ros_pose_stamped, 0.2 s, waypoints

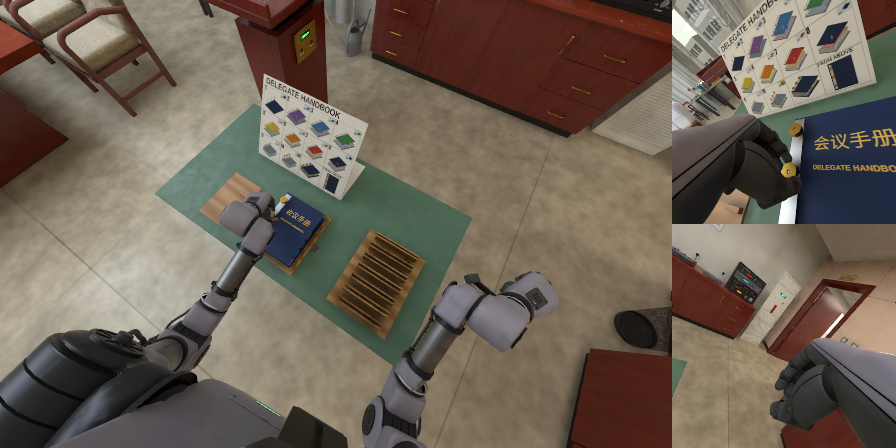R 477 -336 223, 31 -26 -91, 70 -59 41, 15, tips 15 31 125, 22 61 125, 5 62 125, -12 62 121, -31 63 110. L 420 378 83, 0 0 -100, -90 -43 0, 19, tips 21 -30 124, 22 -66 125, 5 -62 124, -12 -41 57, -28 -39 53. Base. Camera 212 25 807, 35 17 -92, 43 -90 0
right_pose: {position: {x: 0.4769, y: -0.3355, z: 0.2231}, orientation: {x: 0.887, y: 0.413, z: 0.090, w: 0.187}}
right_gripper: {position: 0.0152}
right_thumb: {thumb_x: 0.0152, thumb_y: 0.0314, thumb_z: 0.1248}
right_index: {index_x: 0.0217, index_y: 0.0613, index_z: 0.1255}
right_middle: {middle_x: 0.0050, middle_y: 0.0618, middle_z: 0.1255}
right_ring: {ring_x: -0.0121, ring_y: 0.0621, ring_z: 0.1215}
right_little: {little_x: -0.0314, little_y: 0.0629, little_z: 0.1095}
left_pose: {position: {x: 0.4195, y: 0.3776, z: 0.0833}, orientation: {x: 0.845, y: -0.534, z: 0.001, w: 0.001}}
left_gripper: {position: 0.0186}
left_thumb: {thumb_x: 0.0207, thumb_y: -0.0303, thumb_z: 0.1242}
left_index: {index_x: 0.0221, index_y: -0.0656, index_z: 0.1253}
left_middle: {middle_x: 0.0050, middle_y: -0.0622, middle_z: 0.1243}
left_ring: {ring_x: -0.0116, ring_y: -0.0410, ring_z: 0.0575}
left_little: {little_x: -0.0275, little_y: -0.0393, little_z: 0.0528}
base: {forward: 0.0000, left: 0.0000, turn_left: 0.000}

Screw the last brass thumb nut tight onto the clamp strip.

right_pose: {position: {x: 0.4771, y: -0.3360, z: 0.2234}, orientation: {x: 0.887, y: 0.413, z: 0.090, w: 0.187}}
right_thumb: {thumb_x: 0.0152, thumb_y: 0.0315, thumb_z: 0.1247}
right_index: {index_x: 0.0215, index_y: 0.0615, index_z: 0.1255}
right_middle: {middle_x: 0.0050, middle_y: 0.0624, middle_z: 0.1254}
right_ring: {ring_x: -0.0122, ring_y: 0.0612, ring_z: 0.1211}
right_little: {little_x: -0.0312, little_y: 0.0629, little_z: 0.1095}
left_pose: {position: {x: 0.4213, y: 0.3762, z: 0.0853}, orientation: {x: 0.876, y: -0.482, z: 0.001, w: 0.001}}
left_gripper: {position: 0.0131}
left_thumb: {thumb_x: 0.0157, thumb_y: -0.0363, thumb_z: 0.1232}
left_index: {index_x: 0.0221, index_y: -0.0626, index_z: 0.1243}
left_middle: {middle_x: 0.0050, middle_y: -0.0612, middle_z: 0.1243}
left_ring: {ring_x: -0.0116, ring_y: -0.0400, ring_z: 0.0654}
left_little: {little_x: -0.0275, little_y: -0.0373, little_z: 0.0598}
base: {forward: 0.0000, left: -0.0001, turn_left: 0.000}
